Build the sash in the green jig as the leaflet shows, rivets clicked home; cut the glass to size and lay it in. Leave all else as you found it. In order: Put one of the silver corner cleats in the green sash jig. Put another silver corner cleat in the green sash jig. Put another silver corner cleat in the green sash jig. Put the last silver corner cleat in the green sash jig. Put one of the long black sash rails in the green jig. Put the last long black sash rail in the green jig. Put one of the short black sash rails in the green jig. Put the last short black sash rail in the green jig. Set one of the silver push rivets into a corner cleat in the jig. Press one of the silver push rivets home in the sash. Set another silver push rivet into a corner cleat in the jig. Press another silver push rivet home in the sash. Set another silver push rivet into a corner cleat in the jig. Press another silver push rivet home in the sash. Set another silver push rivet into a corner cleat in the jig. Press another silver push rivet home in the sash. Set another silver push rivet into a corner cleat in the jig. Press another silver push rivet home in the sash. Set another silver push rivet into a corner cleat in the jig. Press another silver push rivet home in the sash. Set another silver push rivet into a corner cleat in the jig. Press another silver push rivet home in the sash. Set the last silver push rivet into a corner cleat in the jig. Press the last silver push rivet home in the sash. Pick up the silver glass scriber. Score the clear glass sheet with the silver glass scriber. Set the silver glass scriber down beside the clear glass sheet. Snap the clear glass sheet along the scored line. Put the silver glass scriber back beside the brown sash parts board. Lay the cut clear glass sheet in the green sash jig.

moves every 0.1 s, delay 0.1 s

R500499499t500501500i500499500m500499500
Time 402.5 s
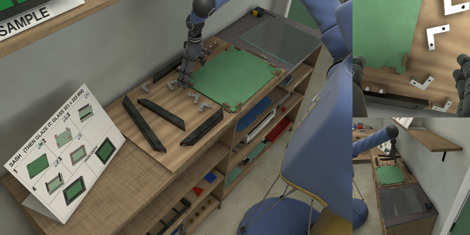C546 R521747558500600500445500416152t500408677i515590678m485590678e609627612

R496499503500502500500t500509500i500491500m500491500
R490500510500506500500t500512500i500488500m500488500
R483502518500509500500t500511499i500489499m500489499
R477503524501512500500t500508499i500490499m500490499
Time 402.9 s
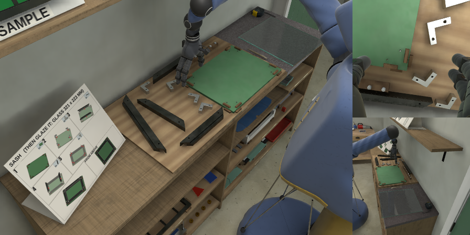C546 R516747563501600499438500421135t500420677i515578678m485578678e608629613

R477503524501512501500t500506500i500489500m500489500e491508499
R480502520501510501500t500506500i500488500m500488500e493506499
R486501514501508501500t500506500i500488500m500488500e494506500
R491500509501505501500t500507500i500488500m500488500
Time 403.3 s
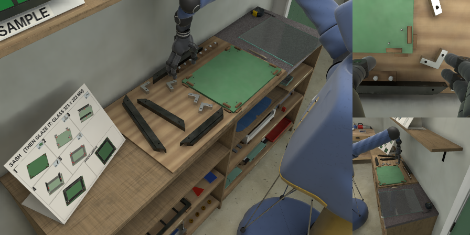C546 R508749573500600500427500432113t500428677i515564678m485564678e604632612

R495500504501502501500t500508500i500488500m500488500
R498499500500501500500t500509500i500488500m500488500
Rt500509500i500488500m500488500
Rt500509500i500488500m500488500
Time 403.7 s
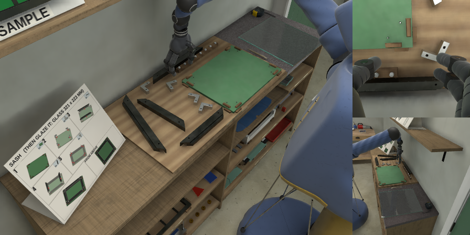C546 R506749574500600500425500434089t500438677i515549678m485549678e604632612

Rt500509500i500488500m500488500
Rt500510500i500488500m500488500
Rt500510500i500488500m500488500
R501498498t500512500i500488500m500488500
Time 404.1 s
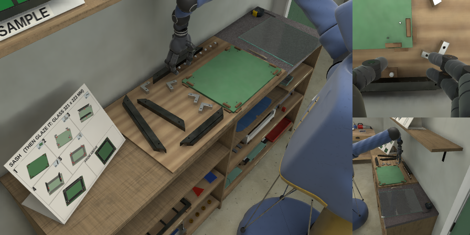C546 R506749574500600500425500434066t500449677i515537678m485537678e604632612

R501497497t500512500i500488500m500488500
Rt500512500i500495500m500495500
Rt500512500i500495500m500495500
R500499499t500512500
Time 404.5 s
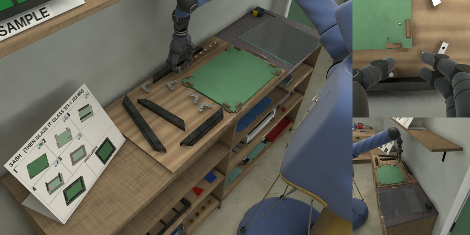C546 R506749574500600500425500434040t500463677i515526678m485526678e604632612

Rt500502500
Rt500509497i500491498m500491498
Rt500505500i500499500m500499500 B499501500
Rt500508498i500496498m500496498 B497508500
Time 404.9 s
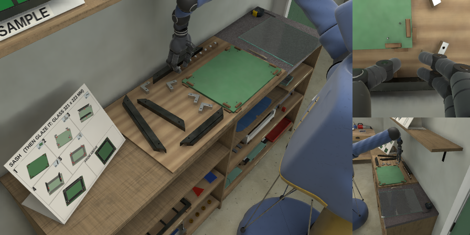C546 R506749574500600500425500434024t500473676i515520677m485520677e604632612

Rt500513496i500492497m500492497 B492520500
Rt500500501i500503501m500503501 B486532500
B481542501
Rt500493503 B478549501
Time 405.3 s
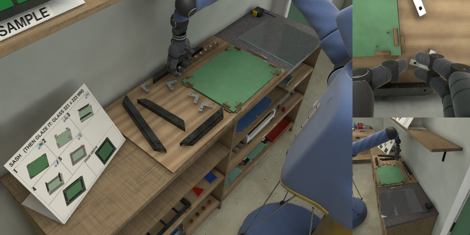C546 R504749559500600500425500434019t500478676i515520677m485520677e601632597

B477553501
B477553501
Ri500501500m500501500 B479549501
B482542501
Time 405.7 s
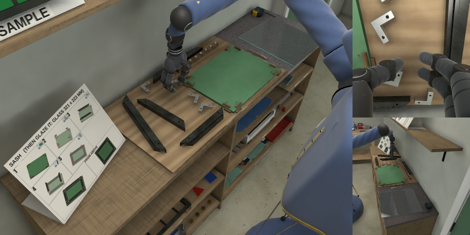C546 R499749534500600500425500433024t500476677i515522678m485522678e597632573

B486532501
B492519501
hold
hold
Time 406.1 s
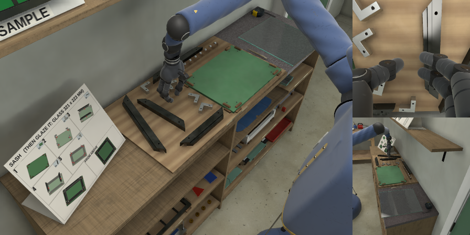C546 R497749524500600500425500433025t500476677i515523678m485523678e595632564

hold
hold
hold
hold
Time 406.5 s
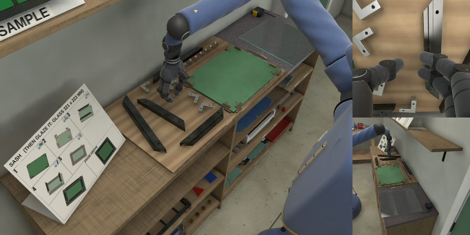C546 R497749525500600500426500433025t500476677i515523678m485523678e595632564

hold
hold
hold
hold
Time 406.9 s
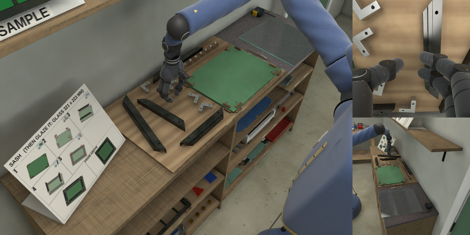C546 R497749525500600500426500433025t500476677i515523678m485523678e595632564

Re498501501
hold
R500499498e497499502
Re496498502
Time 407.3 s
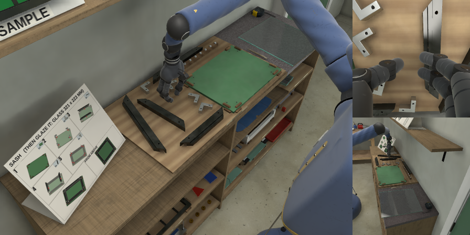C546 R497749525500600500426500433025t500476677i515523678m485523678e594632564

Re496497503
R501500499e497498503
Re497497503
Re496497503
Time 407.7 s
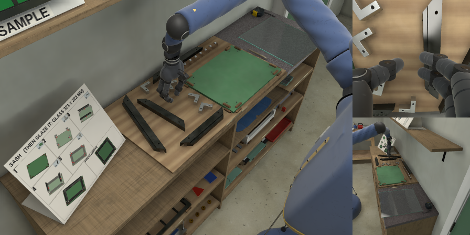C546 R497749525500600500426500433025t500476677i515523678m485523678e593629565

Re495496503
Re495495503
Re495494503
Re495495504
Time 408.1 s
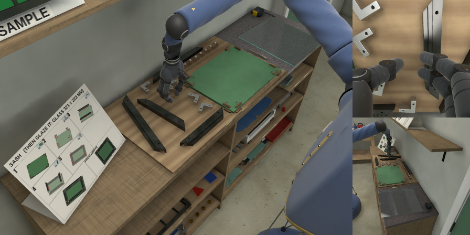C546 R497749525500600500425500433025t500476677i515523678m485523678e591626565

Re494495504
Re494494503
Re495494503
Re495495503
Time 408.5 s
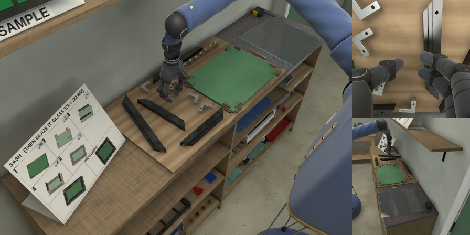C546 R497749525501600500426500433025t500476677i515523678m485523678e589622567

Re495494503
Re495494503
R501499498e495494502
Re495495502
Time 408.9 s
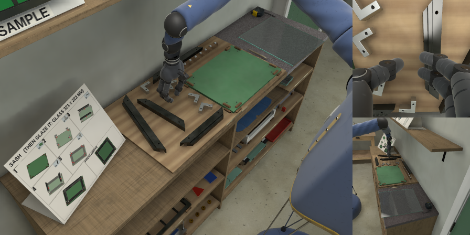C546 R498749525501600500425500433025t500476677i515523678m485523678e587618567

Re495495502
Re495495502
Re495495502
Re495495502
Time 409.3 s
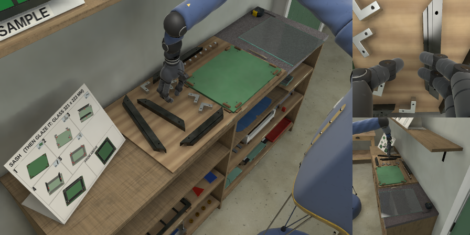C546 R497749525501600500425500433025t500476677i515523678m485523678e584615568

Re495495502
Re495494501
Re495495501
Re495495501
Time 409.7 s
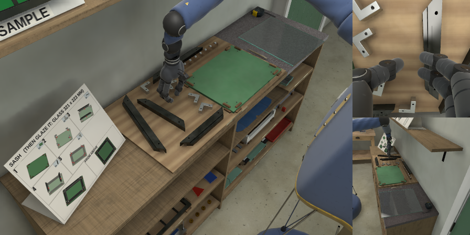C546 R497749525501600500426500433025t500476677i515523678m485523678e583612568

Re495494501
Re495494501
Re496496501
Re497497500
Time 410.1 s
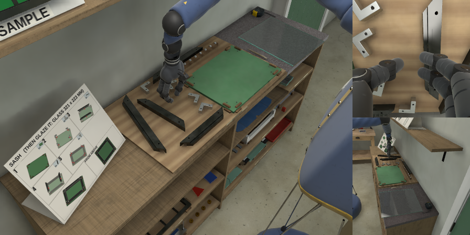C546 R497749525500600500426500433025t500476677i515523678m485523678e580608568

R501498498e498498500
Re498498501
hold
Re498499500
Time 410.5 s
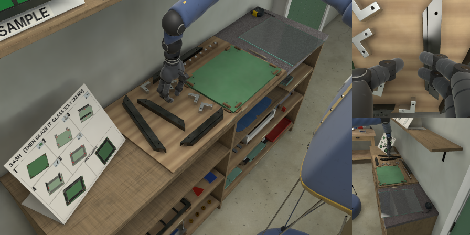C546 R498749524501600500426500433025t500476677i515523678m485523678e579607568

Re498500500
hold
R501498499
hold
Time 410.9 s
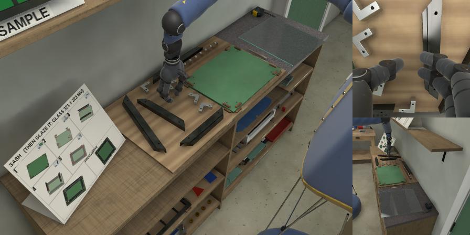C546 R498749525500600500426500433025t500476677i515523678m485523678e579606568

hold
hold
R493500505
R484501513
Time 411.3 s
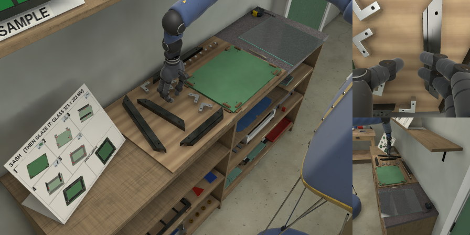C546 R497749525500600500426500433025t500476677i515523678m485523678e579606568

R476503521e490508494
R470504526e487507491
R467504528e485508489
R466503529e484515489
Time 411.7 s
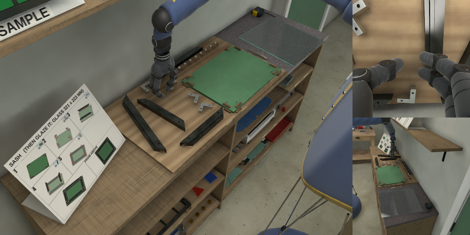C546 R486751535501600499426500433025t500476677i515523678m485523678e575608565

R466503528501500501500e485525491
R468504528e486526491
R472504525e485518488
R477503520
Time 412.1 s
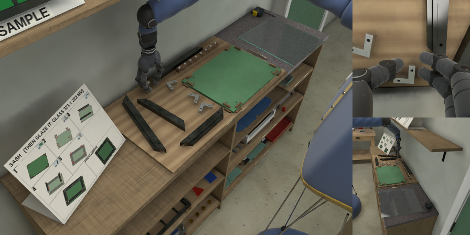C546 R470754550501600499426500433025t500476677i515523678m485523678e567617560

R485505512
R493507504
R499505501
hold
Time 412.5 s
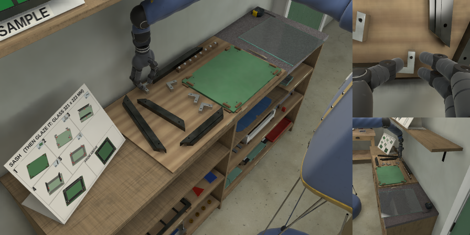C546 R465757554500600500425500433025t500476677i515523678m485523678e564620557

hold
hold
hold
hold
R500498498
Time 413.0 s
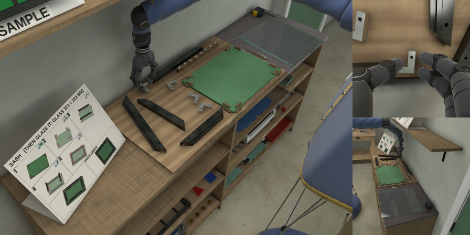C546 R465757554500600500426500433025t500476677i515523678m485523678e564620557

hold
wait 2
R500505499
R499512500
R500515499500499500500
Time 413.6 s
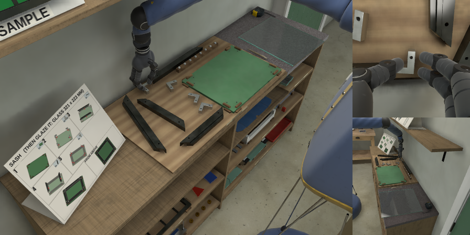C546 R465759554500600500425500433025t500476677i515523678m485523678e563623557

R500514498
R500511499
R500506499
hold
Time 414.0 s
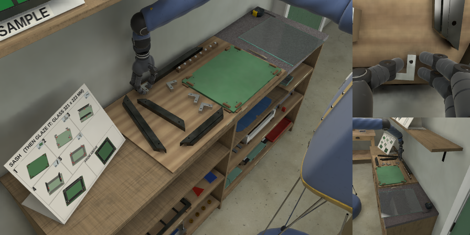C546 R465765554500600500426500433025t500476677i515523678m485523678e562626556

R501499498
hold
hold
Rt500504500i500496500m500496500
Rt500505500i500495500m500495500
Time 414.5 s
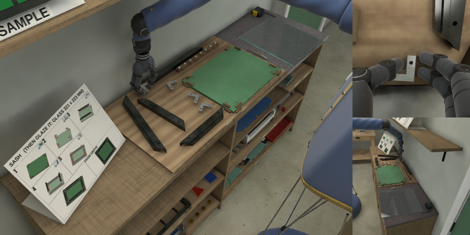C546 R465765554500600500426500433024t500476677i515522678m485522678e562627556

Rt500505500i500495500m500495500
Rt500505500i500495500m500495500
Rt500505500i500495500m500495500
Rt500500499i500498500m500495500
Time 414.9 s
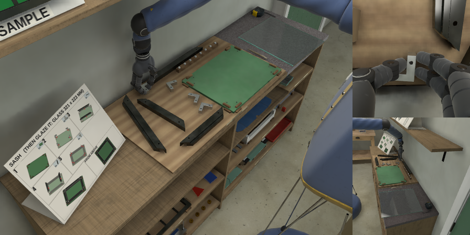C546 R465765554500600500426500433013t500481677i515517679m485517679e562627556

Rt500504499i500497499m500497499
Rt500510496i500493497m500494497
Rt500516493i500489495m500490495
Rt500516493i500488495m500489495
Rm500488495
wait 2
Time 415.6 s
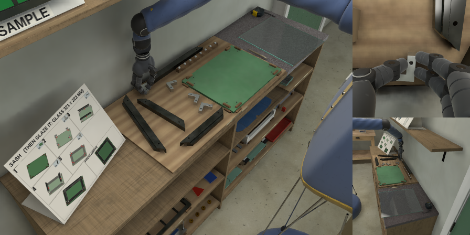C546 R465765554500600500426500433010t500483676i515516678m485516678e562627556

hold
R501496499
R501485499
R504474501500502500500e502486501
R516471510500507500500
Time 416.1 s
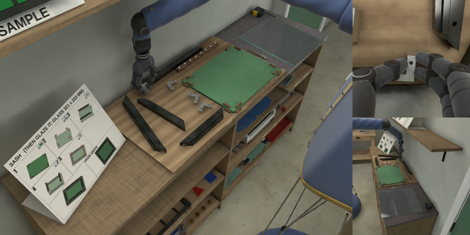C546 R465763554500600500426500433010t500483676i515516678m485516678e563625557

R530476520500512500500
R540487528500515500500
R544494531500517500500e535500529
R544498530500518499500e537501528
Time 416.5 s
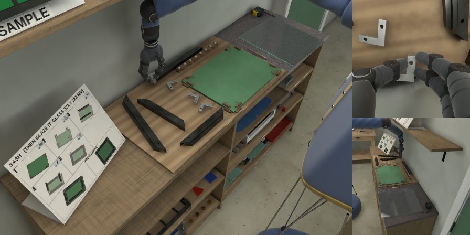C546 R479754564499600500414500448010t500483676i515516678m485516678e580618571

R543498529500518499500e538505527
R544498530500518500500e540504526
R545498531500518500500e541502524
R545497530499518499500e541504522
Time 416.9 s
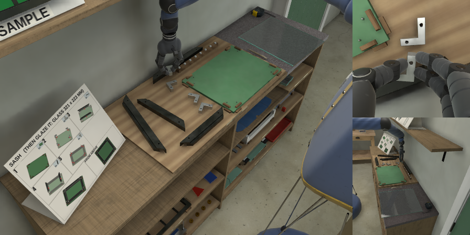C546 R496754576499600501404500471010t500483676i515516678m485516678e594618580

R545497531500518499500e541504520
R544498530500518499500e540506518
R544498530500518500500e540505516
R544498530500518500500e540504514
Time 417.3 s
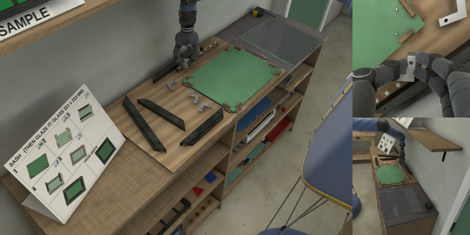C546 R518753592500600500400500502010t500483676i515516678m485516678e619619591

R544497531500518499500e539504512
R544497530500518499500e540504511
R544497530500518500500e538506509
R544498530500518500500e539506508
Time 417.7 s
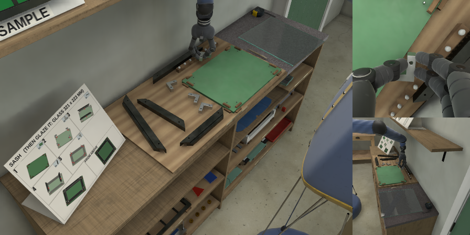C546 R538753606500600500404500529010t500483676i515516678m485516678e638619597

R544498530500518499500e539507507
R544497530500518499500e537505505
R544499529500517499500e534504503
R540499527501516500500
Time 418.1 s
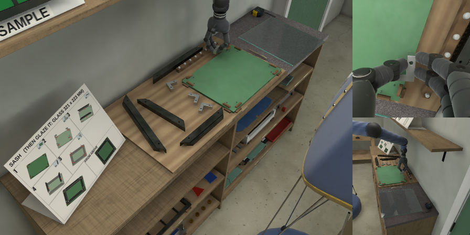C546 R555753618500600500414500552010t500483676i515516678m485516678e652621598

R533500523501513500500
R521506513500508499500
R508510504500504499500
R501506500
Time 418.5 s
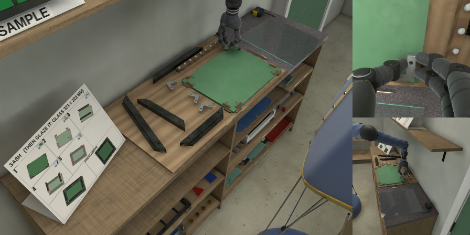C546 R570755627500600499426500567010t500483676i515516678m485516678e664623599

hold
R501498498
hold
R502498500
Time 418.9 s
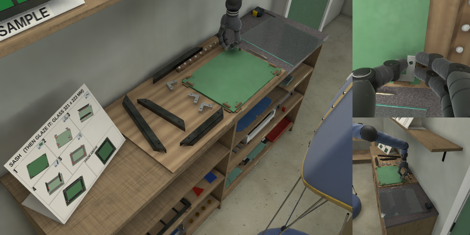C546 R570757628500600500427500568010t500483676i515516678m485516678e664624599

R505500505
R509502509500500499500
R508504507
R504505503
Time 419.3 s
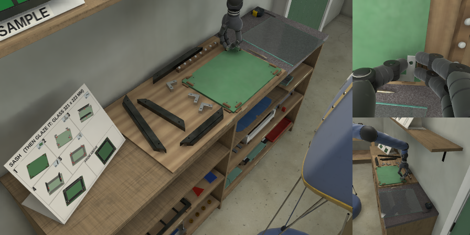C546 R572758630501600500427501568010t500483676i515516678m485516678e665625599

R502504500e494502500
R501503498
R500503498
R501503498
